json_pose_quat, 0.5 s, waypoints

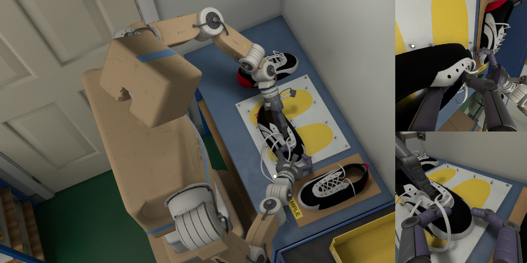R 434 -41 44, 63 62 -47, 65 -75 -12, 33, tips 0 -25 130, 0 25 131. L 416 38 63, -1 -75 -66, 4 -66 75, 0, tips 0 6 147, 0 -4 147. Base. Camera 51 -580 1660, 5 43 -90, 92 -37 -12
{"right": {"position": [0.434, -0.041, 0.044], "rotation": [0.228, -0.814, -0.270, -0.461], "gripper": 0.033, "thumb": [0.000, -0.025, 0.130], "index": [0.000, 0.025, 0.131]}, "left": {"position": [0.416, 0.038, 0.063], "rotation": [0.410, 0.912, 0.017, -0.013], "gripper": 0.000, "thumb": [0.000, 0.006, 0.147], "index": [0.000, -0.004, 0.147]}, "base": [0.000, 0.000, 0.000]}

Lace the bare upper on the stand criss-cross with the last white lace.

{"right": {"position": [0.434, -0.041, 0.040], "rotation": [0.223, -0.815, -0.271, -0.460], "gripper": 0.034, "thumb": [0.000, -0.026, 0.132]}, "left": {"position": [0.416, 0.024, 0.080], "rotation": [0.470, 0.881, -0.013, 0.052], "thumb": [0.000, -0.015, 0.135], "index": [0.000, 0.026, 0.128]}}
